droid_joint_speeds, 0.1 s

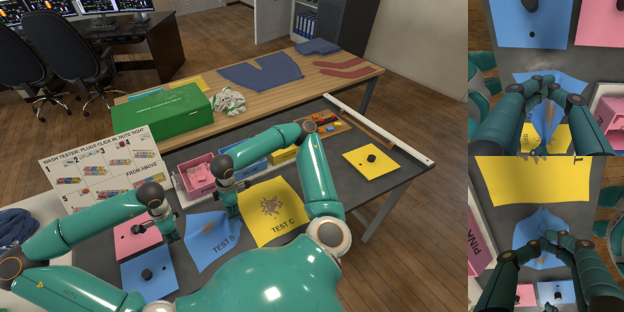R joints 134 56 -70 125 115 -91 -80, 351 -50 121, -1 1 -100, -100 1 1, 0, tips 0 -4 142, 12 5 144, -12 4 144. L joints 141 79 -81 134 -61 87 84, 353 152 122, 0 0 -100, 100 -1 0, 0, tips 0 -9 138, 12 5 143, -12 6 143. Torso joints 336. Base. Camera -85 67 850, 66 -24 -71, -42 -90 -9

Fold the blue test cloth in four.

[0.27, 0.06, -0.07, -0.08, 0.21, 0.01, -0.12, 1.00, 0.000, 0.000, 0.000, 0.000, 0.000, 0.000, 0.000, 0.000, 0.000, 0.15, 0.00, 0.10, -0.03, 0.20, 0.12, 0.05, 1.00, 0.000, 0.000, 0.000, 0.000, 0.000, 0.000, 0.000, 0.000, 0.000, -0.010, 0.000, 0.000, 0.00]
